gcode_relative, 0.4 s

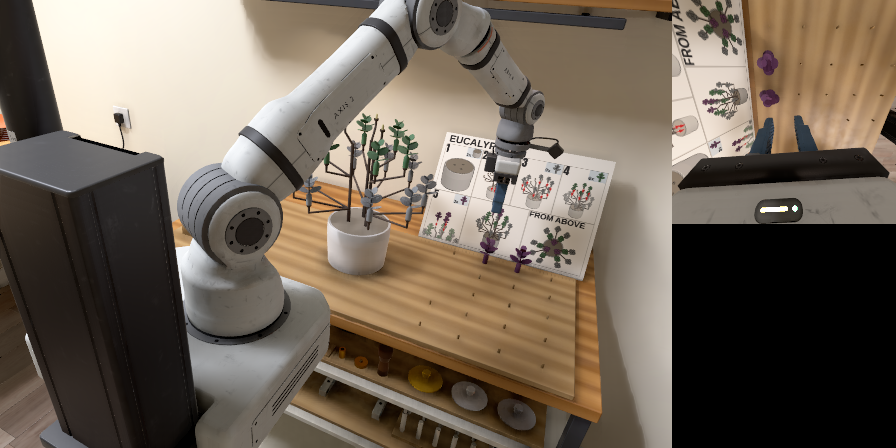R 627 -302 1041, 0 0 -100, -99 -10 1, 29. Base. Camera -368 -353 1466, 80 36 -48, 44 -90 5

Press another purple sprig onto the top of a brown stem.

G91 G1 X27.0 Y-58.4 Z-59.2 A0.4 B0.3 C-4.1 S29.0
